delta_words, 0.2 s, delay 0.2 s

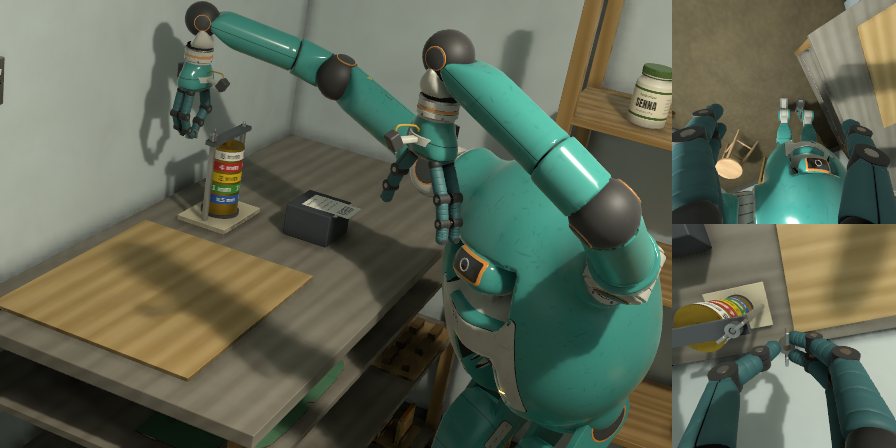R -194 740 2162, 0 100 -1, -53 0 -85, 7, tips 0 -12 145, 12 12 146, -12 12 147. L 207 570 1443, 0 100 0, -54 0 84, 126, tips 0 75 145, 12 -74 147, -12 -74 147. Base. Camera 1774, 6 39 92, 99 -15 0

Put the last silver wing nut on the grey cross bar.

R right 33 up 13 away 72 ccw 33 close 7t500513495i500492497m500489496 L right 0
